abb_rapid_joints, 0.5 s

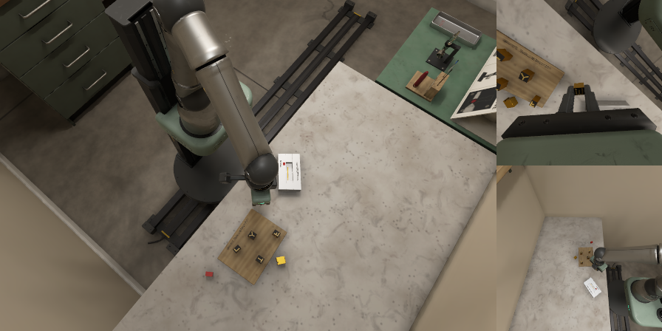R joints 16 5 -3 122 1 54 -64, 393 -123 932, -2 1 -100, -70 72 2, 19. Torso joints 416. Camera 518 -323 1790, -22 27 -94, 78 62 0
MoveAbsJ [16.3,4.6,-3.3,122.4,0.8,54.2,-64.2], vmax, fine, tool0;
g_MoveTo 19.0;
Set_torso [415.6];

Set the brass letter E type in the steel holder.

MoveAbsJ [8.8,4.9,-2.8,121.9,6.0,53.2,-1.7], vmax, fine, tool0;
g_MoveTo 0.0;
